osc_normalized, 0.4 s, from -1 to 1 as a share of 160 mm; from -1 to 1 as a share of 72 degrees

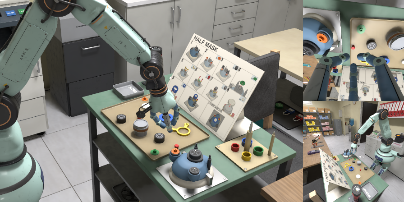R 474 -165 119, 29 -3 -96, 39 92 9, 23, tips 0 -20 146, 17 10 147, -17 10 147. Base. Camera -190 -1086 896, 46 72 -52, 85 -53 3

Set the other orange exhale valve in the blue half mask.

[0.176, 0.536, -0.027, -0.025, -0.092, 0.099, 0.67, 0.000, 0.000, 0.000, 0.000, 0.000, 0.000, 0.000, 0.000, 0.000, 0.000, 0.000, 0.000]
